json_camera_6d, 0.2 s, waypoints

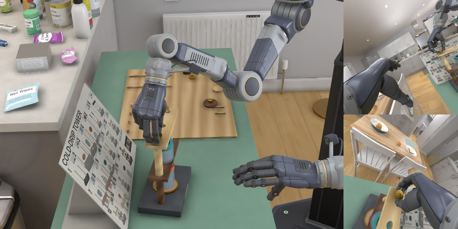R -41 55 1279, 5 83 56, -34 54 -77, 21, tips 13 28 124, 25 64 125, 6 65 125, -10 40 60, -21 40 54. L 189 160 1077, -69 53 49, 72 53 45, 96, tips 15 12 123, 21 -106 124, 4 -106 125, -13 -107 122, -28 -104 102. Base. Camera 1013, -3 -84 -54
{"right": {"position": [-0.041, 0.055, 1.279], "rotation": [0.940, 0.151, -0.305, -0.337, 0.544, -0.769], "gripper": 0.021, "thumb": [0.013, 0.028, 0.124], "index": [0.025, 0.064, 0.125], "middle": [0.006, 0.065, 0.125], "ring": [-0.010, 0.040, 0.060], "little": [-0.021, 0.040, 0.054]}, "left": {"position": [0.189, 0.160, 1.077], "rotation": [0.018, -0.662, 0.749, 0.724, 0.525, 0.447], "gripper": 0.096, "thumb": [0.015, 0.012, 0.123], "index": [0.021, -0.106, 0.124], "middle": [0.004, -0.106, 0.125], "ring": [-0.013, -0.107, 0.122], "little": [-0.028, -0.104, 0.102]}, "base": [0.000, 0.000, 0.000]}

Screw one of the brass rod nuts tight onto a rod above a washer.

{"right": {"position": [-0.040, 0.055, 1.278], "rotation": [0.702, 0.361, -0.614, -0.709, 0.429, -0.559], "gripper": 0.006, "thumb": [0.018, 0.049, 0.117], "index": [0.022, 0.054, 0.122], "middle": [0.006, 0.055, 0.121], "ring": [-0.010, 0.041, 0.058], "little": [-0.021, 0.040, 0.052]}, "left": {"position": [0.190, 0.160, 1.076], "rotation": [0.018, -0.662, 0.749, 0.724, 0.525, 0.447], "gripper": 0.096, "thumb": [0.015, 0.012, 0.123], "index": [0.021, -0.106, 0.124], "middle": [0.004, -0.106, 0.125], "ring": [-0.013, -0.107, 0.122], "little": [-0.028, -0.104, 0.102]}, "base": [0.000, 0.000, 0.000]}
